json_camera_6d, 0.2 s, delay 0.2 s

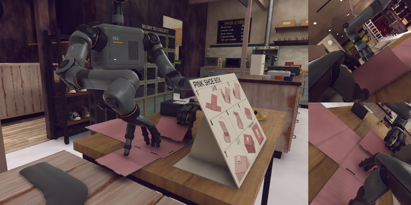R -51 154 727, -2 98 18, 64 -13 76, 96, tips 17 -13 122, 29 106 123, 6 107 124, -18 107 121. L 131 95 862, -37 89 -27, 50 43 75, 56, tips 17 -18 124, 28 -91 124, 6 -91 124, -17 -91 120. Base. Camera 1119, 1 -98 -20
{"right": {"position": [-0.051, 0.154, 0.727], "rotation": [-0.771, -0.125, 0.624, 0.636, -0.128, 0.761], "gripper": 0.096, "thumb": [0.017, -0.013, 0.122], "index": [0.029, 0.106, 0.123], "middle": [0.006, 0.107, 0.124], "ring": [-0.018, 0.107, 0.121]}, "left": {"position": [0.131, 0.095, 0.862], "rotation": [-0.780, -0.141, 0.609, 0.504, 0.434, 0.747], "gripper": 0.056, "thumb": [0.017, -0.018, 0.124], "index": [0.028, -0.091, 0.124], "middle": [0.006, -0.091, 0.124], "ring": [-0.017, -0.091, 0.120]}, "base": [0.000, 0.000, 0.000]}

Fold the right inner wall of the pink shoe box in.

{"right": {"position": [-0.052, 0.162, 0.728], "rotation": [-0.773, -0.137, 0.619, 0.633, -0.105, 0.767], "gripper": 0.096, "thumb": [0.017, -0.013, 0.122], "index": [0.029, 0.106, 0.124], "middle": [0.006, 0.108, 0.125], "ring": [-0.018, 0.107, 0.121]}, "left": {"position": [0.132, 0.107, 0.863], "rotation": [-0.781, -0.149, 0.607, 0.557, 0.274, 0.784], "gripper": 0.053, "thumb": [0.017, -0.020, 0.124], "index": [0.028, -0.089, 0.124], "middle": [0.006, -0.092, 0.124], "ring": [-0.017, -0.090, 0.121]}, "base": [0.000, 0.000, 0.000]}
